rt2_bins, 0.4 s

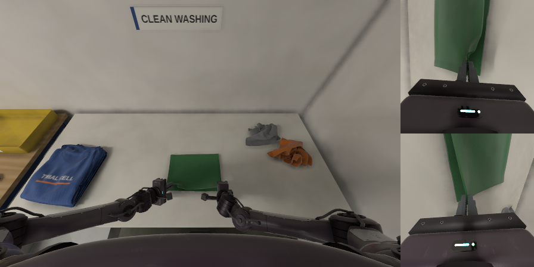R 397 -103 838, 61 0 -80, 80 0 61, 3. L 407 156 839, 57 -37 -73, -79 0 -61, 4. Base. Head 0 52. Camera 129 1 1640, 61 0 -79, 0 -100 0

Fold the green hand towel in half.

0 124 128 121 128 132 128 241 123 128 121 128 132 128 255 128 128 128 128 128
